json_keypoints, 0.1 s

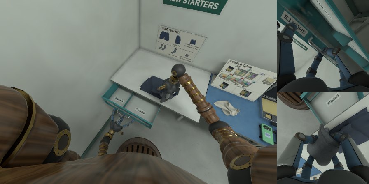R 573 -152 998, 0 0 -100, 98 -18 0, 40, tips 0 -30 178, 30 1 178, 0 30 178, -29 0 178. L 412 221 735, 94 -34 -5, -4 2 -100, 0, tips 0 9 179, 116 0 177, 0 -4 176, -116 0 177. Base. Head 10 58. Camera 104 11 1735, 52 9 -85, 18 -98 0
{"right": {"points": [573.2, -152.3, 1118.4, 543.1, -146.5, 998.5, 602.5, -157.4, 998.3], "thumb": [0.0, -29.8, 178.3], "index": [29.9, 0.5, 178.2], "middle": [0.1, 30.1, 178.5], "ring": [-29.2, 0.1, 178.5]}, "left": {"points": [299.9, 262.3, 740.4, 411.9, 221.1, 724.6, 412.8, 220.8, 744.6], "thumb": [0.0, 8.8, 179.2], "index": [116.1, 0.0, 176.6], "middle": [-0.4, -4.1, 176.0], "ring": [-115.7, 0.0, 176.9]}, "base": [0.0, 0.0, 0.000], "head": [0.176, 1.014]}

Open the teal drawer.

{"right": {"points": [572.7, -152.3, 1118.8, 542.8, -146.5, 998.9, 602.0, -157.3, 998.7], "thumb": [0.0, -29.5, 178.1], "index": [29.8, 0.3, 178.2], "middle": [0.2, 30.2, 178.5]}, "left": {"points": [287.3, 267.9, 742.1, 399.5, 227.0, 726.1, 400.4, 226.6, 746.2], "thumb": [0.0, -21.4, 156.9], "index": [115.7, 0.0, 176.7], "middle": [-0.4, 29.6, 146.1], "ring": [-115.6, 0.0, 176.9]}, "head": [0.173, 1.014]}
